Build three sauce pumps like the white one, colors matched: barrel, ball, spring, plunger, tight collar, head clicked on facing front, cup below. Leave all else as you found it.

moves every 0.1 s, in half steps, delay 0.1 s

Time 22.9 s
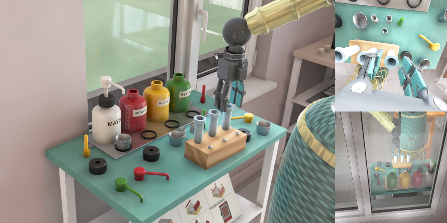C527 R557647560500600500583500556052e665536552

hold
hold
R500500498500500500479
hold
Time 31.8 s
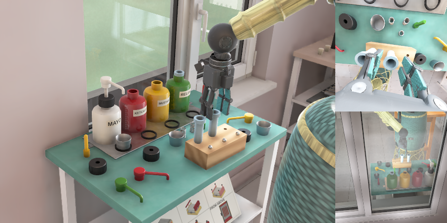C527 R545648549500600501583499556052e650531549

hold
hold
hold
R500496498e505502503
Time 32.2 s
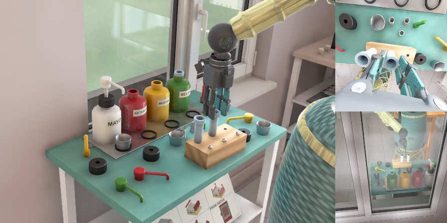C527 R545648549500600500583500556035e651532550

R500484500500500500496e510500501
R500466500e515494494
R498444498e522488485
R498430498e524484481
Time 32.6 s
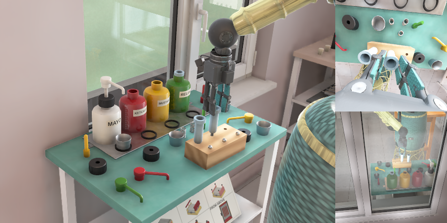C527 R545643549500600500583500556035e652531550

R495438505e518488485
R486454516e503496495
R467466535500500500500e482502504
R449466556e465506511
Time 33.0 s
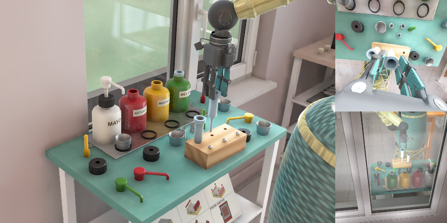C527 R543631551500600500583500556035e656529547

R439462567e454510515
R434456574e449510513
R432454576e443512512
R432454576e441514512
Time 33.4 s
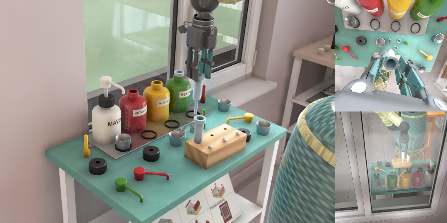C527 R530622566500600499583500556035e646531550

R432458576e437516511
R432458578e433518511
R430462578e429522510
R428468579e423526511
